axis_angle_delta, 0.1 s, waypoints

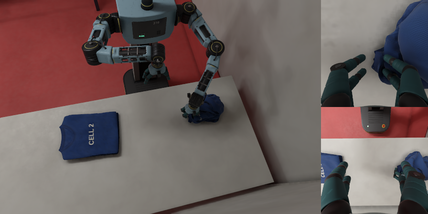R 411 -22 314, 0 0 -100, 0 100 0, 112, tips 19 -66 131, 19 66 131, -19 66 131, -19 -66 131. L 568 170 55, 0 0 -100, 0 100 0, 38, tips 19 27 131, 19 -27 131, -19 -27 131, -19 27 131. Base. Camera 989 -185 1362, -36 13 -93, 22 97 5

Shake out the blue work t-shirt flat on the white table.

right position: 0.0 0.0 0.0; thumb: 0.0 0.0 0.0; index: 0.0 0.0 0.0; middle: 0.0 0.0 0.0; ring: 0.0 0.0 0.0
left position: 0.0 0.0 -1.4; rotation: -0.25 -0.83 -0.50 0.9; gripper: 3.8; thumb: 0.0 0.0 0.0; index: 0.0 0.0 0.0; middle: 0.0 0.0 0.0; ring: 0.0 0.0 0.0
base: 0.0 0.0 0.0
